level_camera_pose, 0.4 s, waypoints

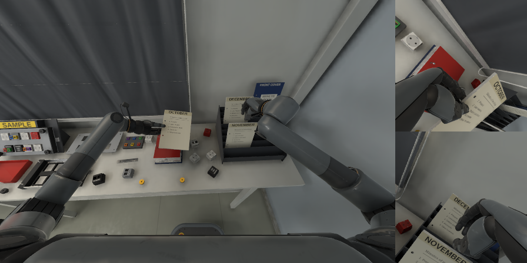R 226 429 452, -4 97 24, -4 -24 97, 15, tips 16 31 123, 25 63 124, 6 63 124, -14 62 121. L -179 510 456, 100 6 2, 6 -88 -47, 0, tips 17 -38 123, 24 -54 124, 6 -52 124, -13 -50 121. Base. Head 0 50. Camera 722, 0 77 64, 100 0 0
R556607363496597524496476597015t500500500i500500500m500500500r500500500 L455628364600506502506412453000t500500500i500500500m500500500r500500500 B500500500 E500500

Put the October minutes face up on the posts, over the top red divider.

R558608363499596527496473596016t500499500m500499500r500499499 L439643367600495508496401490000t505469484i498519491m500510495r500503499
